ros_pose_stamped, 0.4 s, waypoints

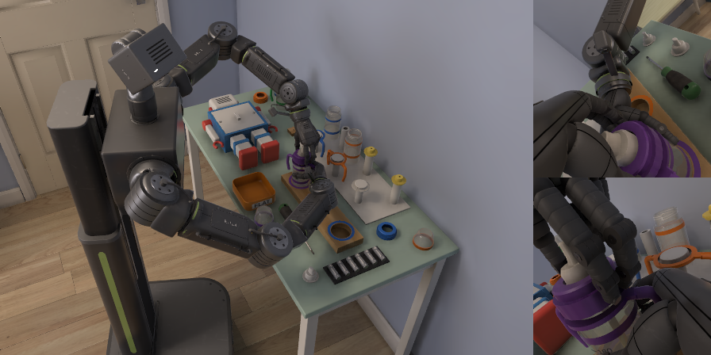R 482 180 72, -59 68 -42, 76 65 0, 50, tips 13 6 104, 18 68 105, 4 70 105, -10 68 102, -23 65 92. L 483 181 133, 0 2 -100, -36 93 2, 54, tips 13 -5 105, 20 -72 106, 5 -71 105, -8 -34 48, -18 -34 43. Base. Camera 241 -1026 1147, 8 74 -67, 99 -10 0
right_pose: {position: {x: 0.4824, y: 0.1803, z: 0.0718}, orientation: {x: -0.350, y: -0.768, z: -0.223, w: 0.488}}
right_gripper: {position: 0.0502}
right_thumb: {thumb_x: 0.0133, thumb_y: 0.0063, thumb_z: 0.1042}
right_index: {index_x: 0.0178, index_y: 0.0684, index_z: 0.1054}
right_middle: {middle_x: 0.0036, middle_y: 0.0699, middle_z: 0.1055}
right_ring: {ring_x: -0.0100, ring_y: 0.0683, ring_z: 0.1024}
right_little: {little_x: -0.0234, little_y: 0.0645, little_z: 0.0917}
left_pose: {position: {x: 0.4834, y: 0.1810, z: 0.1330}, orientation: {x: -0.182, y: 0.983, z: 0.010, w: 0.003}}
left_gripper: {position: 0.0539}
left_thumb: {thumb_x: 0.0130, thumb_y: -0.0050, thumb_z: 0.1050}
left_index: {index_x: 0.0201, index_y: -0.0720, index_z: 0.1055}
left_middle: {middle_x: 0.0049, middle_y: -0.0711, middle_z: 0.1051}
left_ring: {ring_x: -0.0081, ring_y: -0.0342, ring_z: 0.0480}
left_little: {little_x: -0.0181, little_y: -0.0344, little_z: 0.0433}
base: {forward: 0.0000, left: 0.0000, turn_left: 0.000}

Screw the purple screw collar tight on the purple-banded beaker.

right_pose: {position: {x: 0.4839, y: 0.1783, z: 0.0725}, orientation: {x: -0.351, y: -0.767, z: -0.222, w: 0.489}}
right_gripper: {position: 0.0356}
right_thumb: {thumb_x: 0.0142, thumb_y: 0.0344, thumb_z: 0.0992}
right_index: {index_x: 0.0176, index_y: 0.0539, index_z: 0.1035}
right_middle: {middle_x: 0.0035, middle_y: 0.0584, middle_z: 0.1035}
right_ring: {ring_x: -0.0104, ring_y: 0.0644, ring_z: 0.1016}
right_little: {little_x: -0.0233, little_y: 0.0644, little_z: 0.0918}
left_pose: {position: {x: 0.4823, y: 0.1797, z: 0.1331}, orientation: {x: 0.234, y: 0.972, z: 0.000, w: 0.001}}
left_gripper: {position: 0.0398}
left_thumb: {thumb_x: 0.0129, thumb_y: -0.0082, thumb_z: 0.1050}
left_index: {index_x: 0.0200, index_y: -0.0691, index_z: 0.1056}
left_middle: {middle_x: 0.0049, middle_y: -0.0682, middle_z: 0.1051}
left_ring: {ring_x: -0.0081, ring_y: -0.0344, ring_z: 0.0476}
left_little: {little_x: -0.0178, little_y: -0.0346, little_z: 0.0428}
base: {forward: 0.0003, left: 0.0001, turn_left: 0.000}
